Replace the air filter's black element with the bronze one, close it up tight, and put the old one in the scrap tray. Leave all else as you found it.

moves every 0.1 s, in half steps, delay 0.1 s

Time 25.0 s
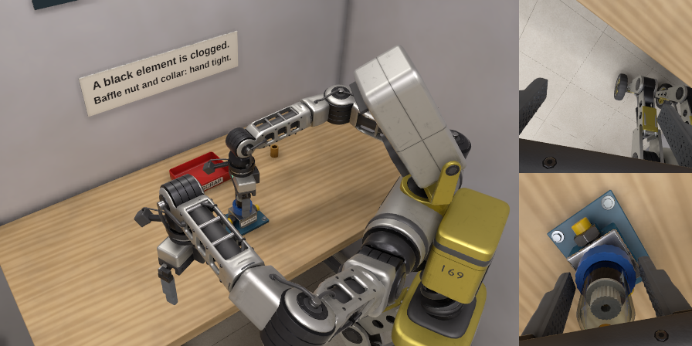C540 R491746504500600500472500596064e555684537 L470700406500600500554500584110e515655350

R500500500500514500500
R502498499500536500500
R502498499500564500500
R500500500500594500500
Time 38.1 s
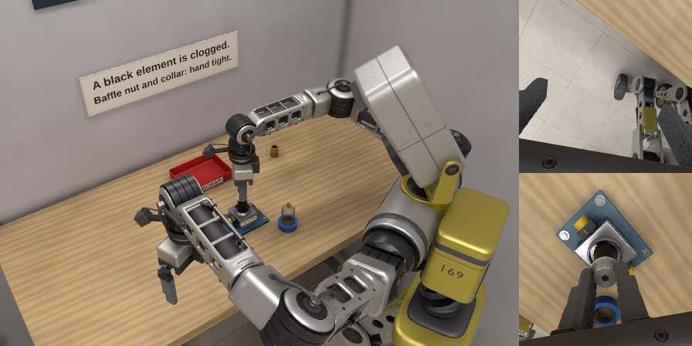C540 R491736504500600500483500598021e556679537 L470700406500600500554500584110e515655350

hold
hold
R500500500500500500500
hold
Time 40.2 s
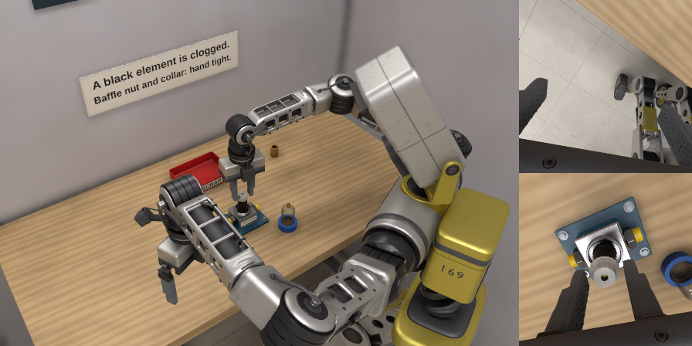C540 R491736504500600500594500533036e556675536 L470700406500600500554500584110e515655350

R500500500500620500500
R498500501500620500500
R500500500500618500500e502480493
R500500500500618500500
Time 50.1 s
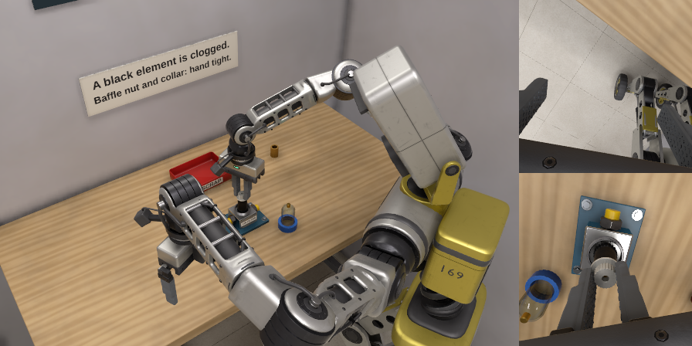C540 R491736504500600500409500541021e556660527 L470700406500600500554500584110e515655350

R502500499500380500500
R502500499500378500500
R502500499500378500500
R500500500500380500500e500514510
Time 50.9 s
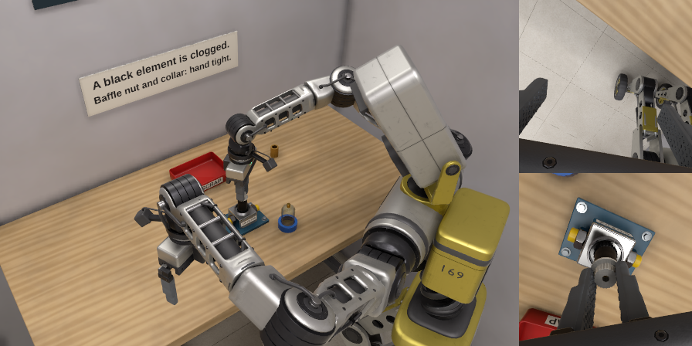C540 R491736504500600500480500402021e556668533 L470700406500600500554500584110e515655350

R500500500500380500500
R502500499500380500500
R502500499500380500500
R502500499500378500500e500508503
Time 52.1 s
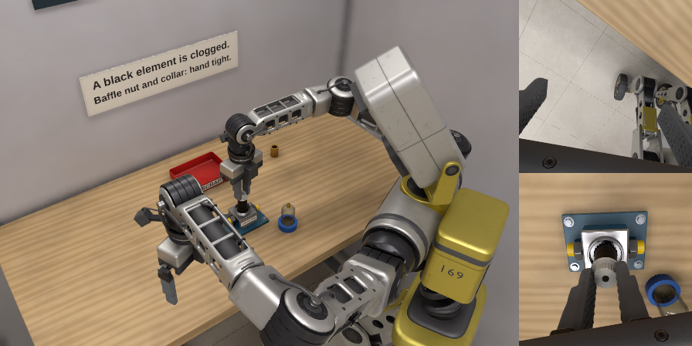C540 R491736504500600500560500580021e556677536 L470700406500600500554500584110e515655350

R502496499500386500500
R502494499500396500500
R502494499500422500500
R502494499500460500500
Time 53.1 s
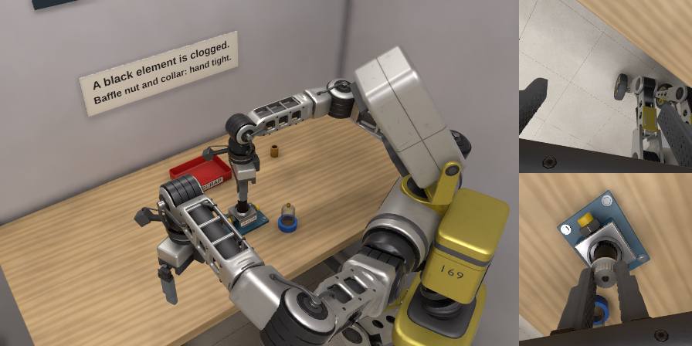C540 R491736504500600500474500597021e556679537 L470700406500600500554500584110e515655351

R500500500500500500500
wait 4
R500500500500500500514
hold
hold
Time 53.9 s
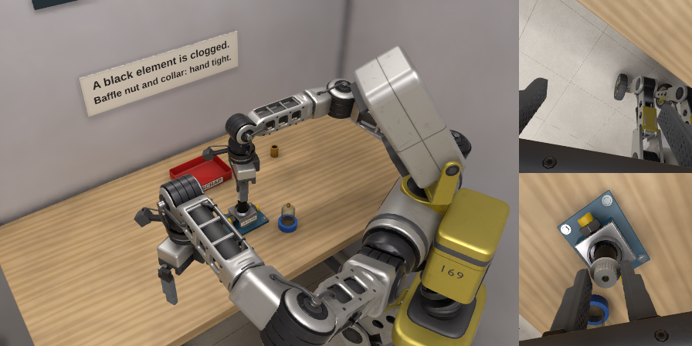C540 R491736504500600500474500597035e555679537 L470700406500600500554500584110e515655350

hold
R500500500500528500500
R502498499500576500500
R502498499499610498500
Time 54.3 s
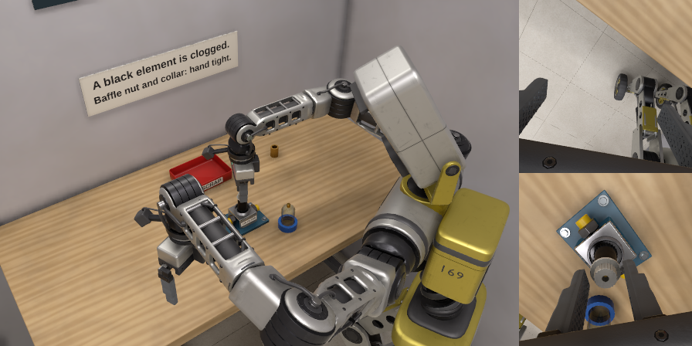C540 R491736504500600500489500599035e555679537 L470700406500600500554500584110e515655350

R500500500499620498500
R498502501500620500500
R500500500500620500500
R500500500500620500500
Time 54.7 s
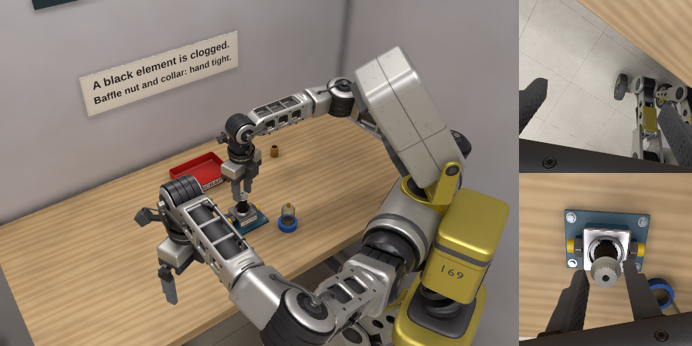C540 R491736504500600500570500572035e556678536 L470700406500600500554500584110e515655350

R500500500500620500500e503484498
R500500500500620500500
R500500500500620500500
R500500500499622498500
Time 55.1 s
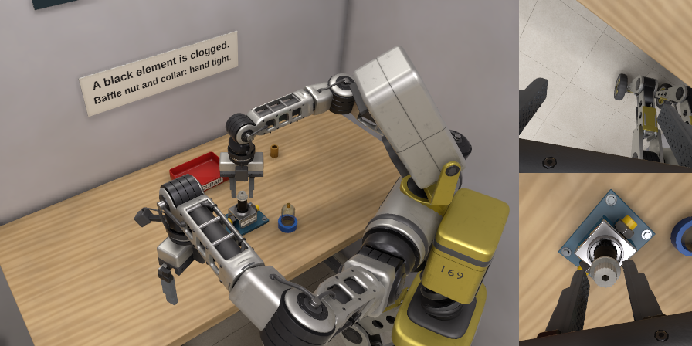C540 R491736504500600500600500490035e556675536 L470700406500600500554500584110e515655351

R500500500499622498500
R500500500502620499500
R500500500500620500500e500480493
R500500500500620500500
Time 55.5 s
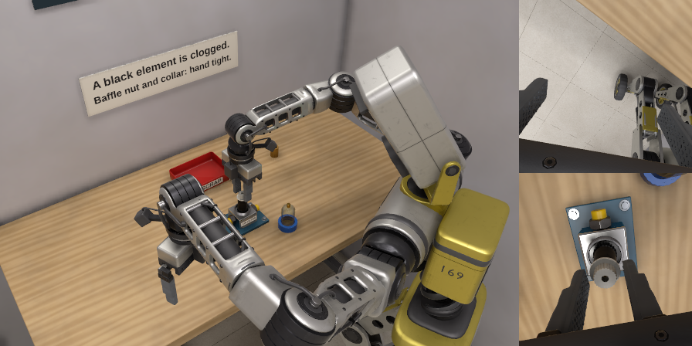C540 R491736504500600500554500416035e556673535 L470700406500600500554500584110e515655351

R500498500500620500500
R502500499500620500500
R500500500500620500500
R500500500500620500500
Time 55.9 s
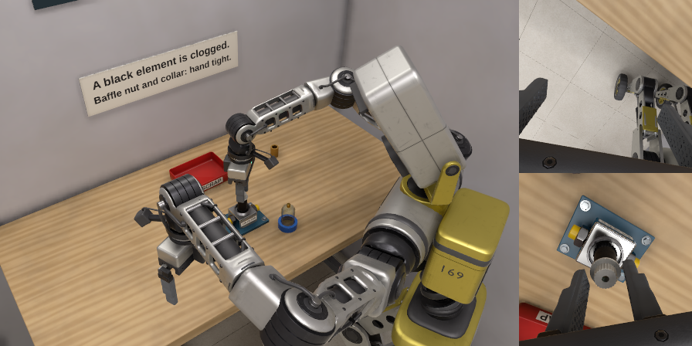C540 R491736504500600500468500405035e556670534 L470700406500600500554500584110e515655350

R500500500502620499500
R500500500499620498500
R500500500500622500500e500480487
R500500500500622500500
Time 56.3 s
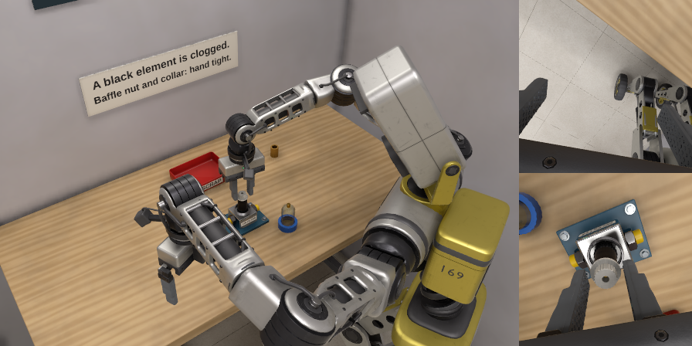C540 R491736504500600500406500466035e556666532 L470700406500600500554500584110e515655350

R500500500500620500500
R500500500500614500500
R500500500499602498500
R500500500499574498480
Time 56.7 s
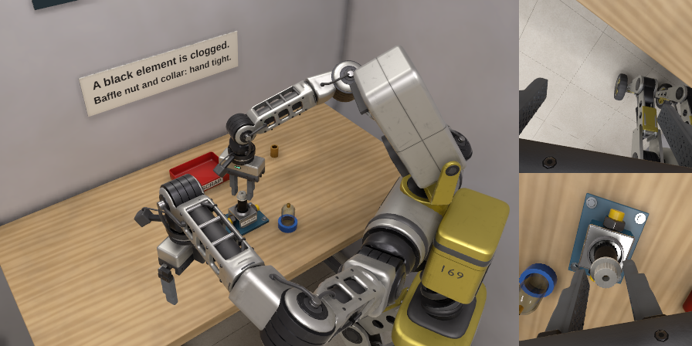C540 R491736504500600500413500549035e556662529 L470700406500600500554500584110e515655350

R500500500500534500500
R502500499502508499500
hold
R502500499500472500491
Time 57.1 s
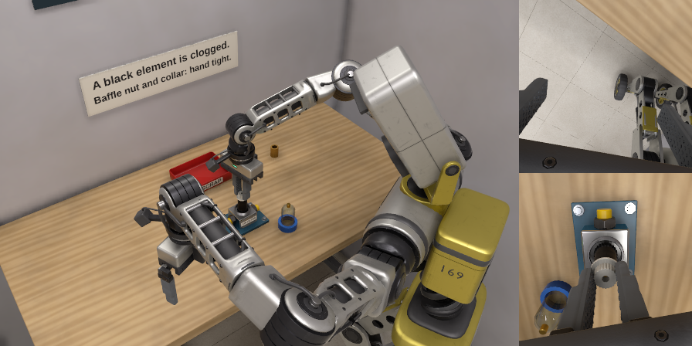C540 R491736504500600500427500569021e556661528 L470700406500600500554500584110e515655350

R502500499500426500500
R502500499500392500500e500512510
R502500499500380500500
R502500499500378500500
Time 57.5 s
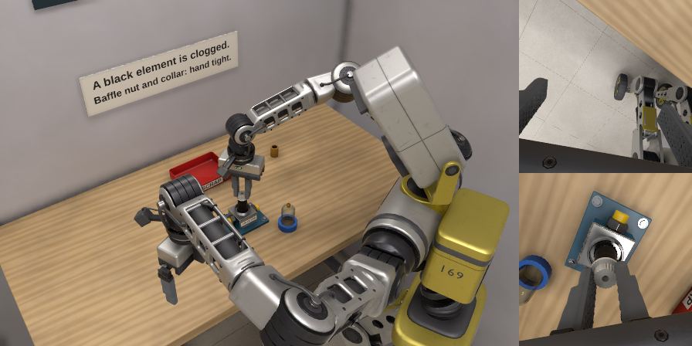C540 R491736504500600500402500518021e556663529 L470700406500600500554500584110e515655350

R502500499498378501500
R500500500500378500500
R500500500500378500500
R500500500498380501500
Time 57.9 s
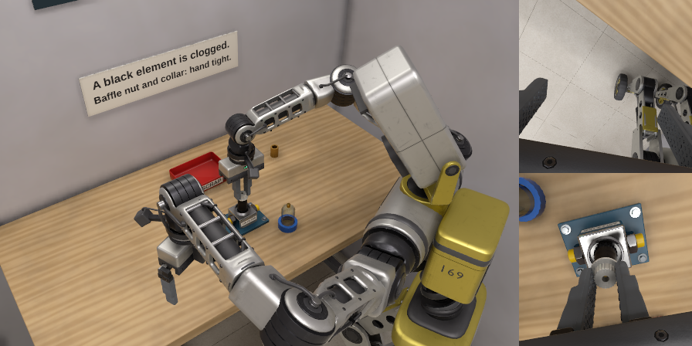C540 R491736504500600500425500434021e556667532 L470700406500600500554500584110e515655350

R500500500500380500500
R500500500500380500500
R500500500498380501500e499510506
R500500500500380500500
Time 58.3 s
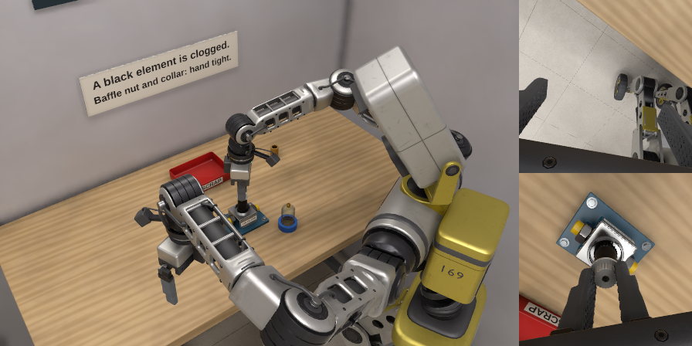C540 R491736504500600500505500400021e556671534 L470700406500600500554500584110e515655350

R500500500500380500500
R502500499500380500500
R502500499500378500500
R502500499499378498500
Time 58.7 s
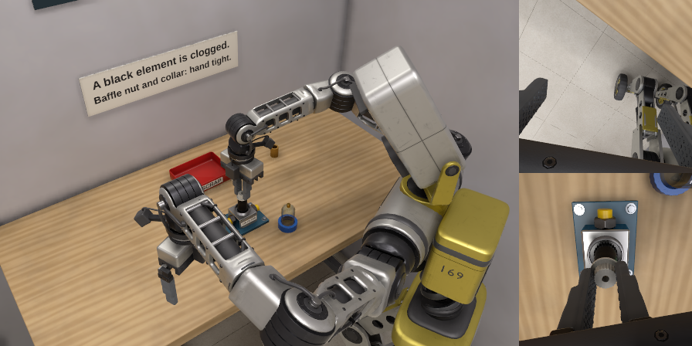C540 R491736504500600500581500441021e556673535 L470700406500600500554500584110e515655351

R502500499500380500500
R502500499500380500500
R502500499499380498500
R502498499499380498500e501504502
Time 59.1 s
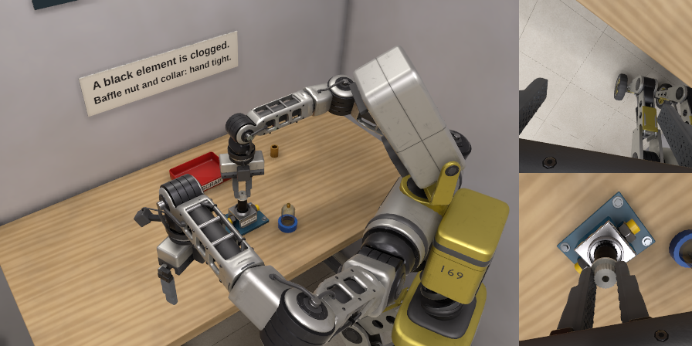C540 R491735504500600500596500527021e556676536 L470700406500600500554500584110e515655351

R502498499500378500500
R502498499500378500500
R502496499500380500500
R502496499500386500500
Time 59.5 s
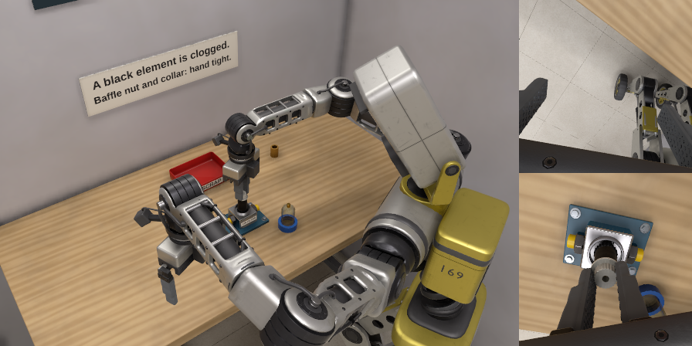C540 R491735504500600500539500592021e556678537 L470700406500600500554500584110e515655350

R502494499500398500500
R502494499500426500500
R502494499500464500500
hold
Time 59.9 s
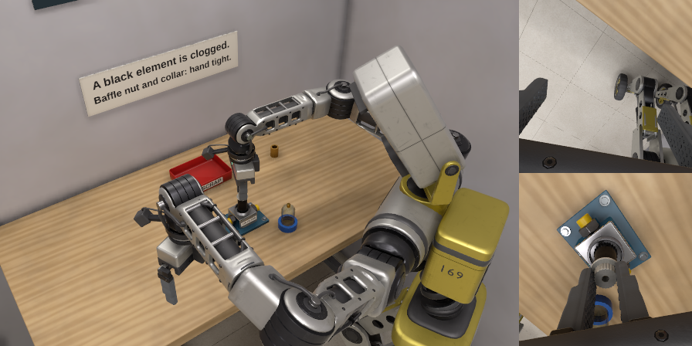C540 R491735504500600500476500597021e555680537 L469700406500600500554500584110e515655350

hold
R500500500500500500500
hold
hold
hold
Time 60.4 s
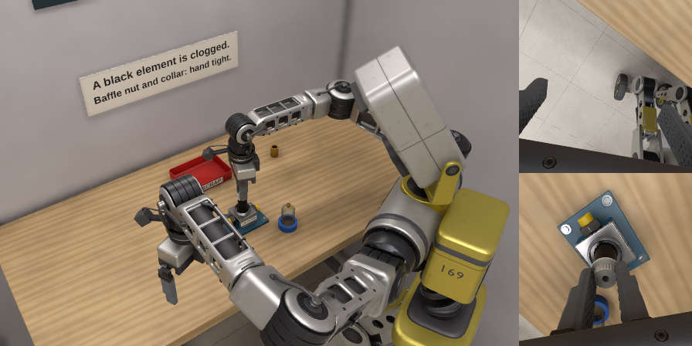C540 R491735504500600500474500597021e555680537 L470700406500600500554500584110e515655350

R502500499500500500514
hold
R500498500500504500500
R498498501500538500500
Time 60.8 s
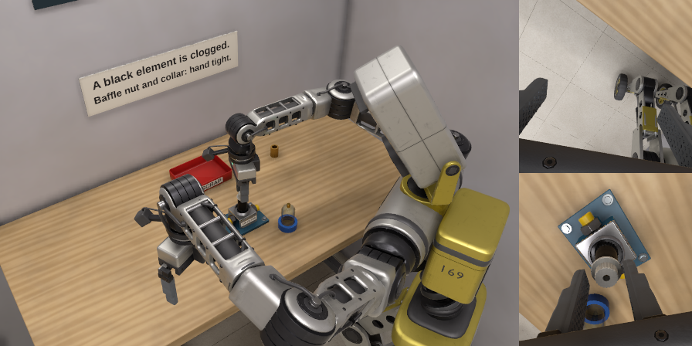C540 R491735504500600500474500597035e555680537 L470700406500600500554500584110e515655350

R500498500500580500500
R500500500500608500500
R501502502500618500500
R501502502499620498500
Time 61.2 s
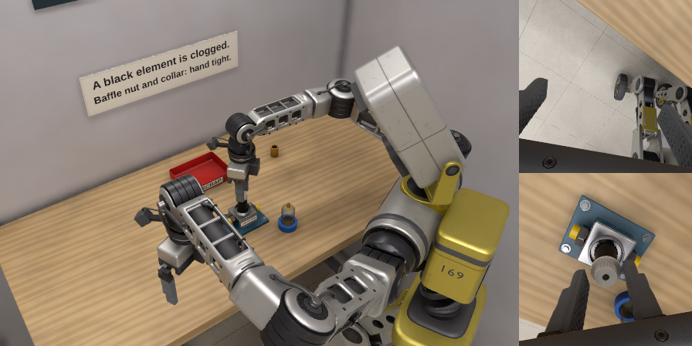C540 R491735504500600500535500594035e555679537 L470700406500600500554500584110e515655350

R500500500499620498500
R500500500500620500500
R500500500500620500500e500484497
R500500500500620500500
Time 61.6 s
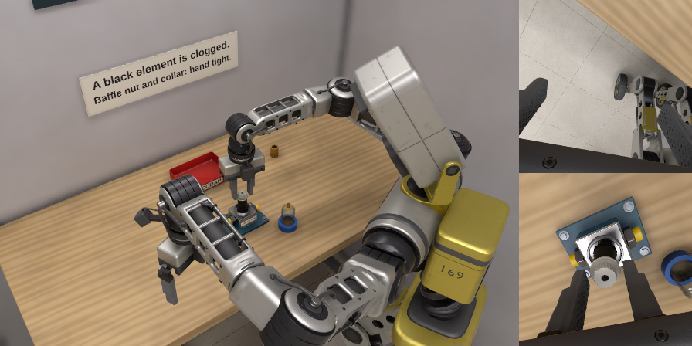C540 R491735504500600500595500532035e556678537 L470700406500600500554500584110e515655350

R499500498500620500500
R502500499500620500500
R500500500500620500500
R500500500500620500500
